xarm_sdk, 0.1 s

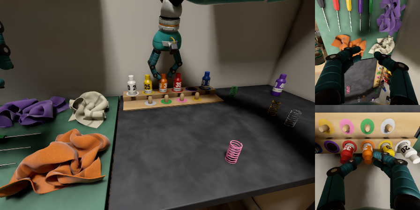R 662 -165 92, 25 0 -97, 1 100 0, 26, tips 0 -23 145, 12 20 146, -12 21 146. L 444 160 182, 34 -2 -94, 94 -6 34, 30, tips 0 24 145, 12 -24 146, -12 -23 146. Base. Head -14 29. Camera 191 -22 233, 85 -22 -48, -25 -97 0
right.set_servo_cartesian([661.7, -165.4, 91.8, 180.0, 14.2, 179.4])
right.set_gripper_position(178)
right.move_thumb(0.0, -22.7, 145.3)
right.move_index(11.5, 20.2, 146.4)
right.move_middle(-11.5, 21.4, 146.2)
left.set_servo_cartesian([444.5, 160.4, 182.5, 160.0, -0.1, 86.2])
left.set_gripper_position(201)
left.move_thumb(0.0, 23.7, 145.3)
left.move_index(11.5, -23.5, 146.3)
left.move_middle(-11.5, -22.9, 146.2)
base.move(0.0, 0.0, 0.0)
head.move(-14.2, 28.6)

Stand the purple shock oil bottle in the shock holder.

right.set_servo_cartesian([661.7, -165.4, 93.3, 180.0, 14.2, 179.4])
right.set_gripper_position(185)
right.move_thumb(0.0, -23.0, 145.2)
right.move_index(11.5, 21.6, 146.3)
right.move_middle(-11.5, 21.5, 146.2)
left.set_servo_cartesian([444.6, 160.2, 182.6, 160.0, -0.1, 86.2])
left.set_gripper_position(200)
left.move_thumb(0.0, 23.6, 145.4)
left.move_index(11.5, -23.2, 146.3)
left.move_middle(-11.5, -22.8, 146.2)
base.move(0.1, -0.1, 0.0)
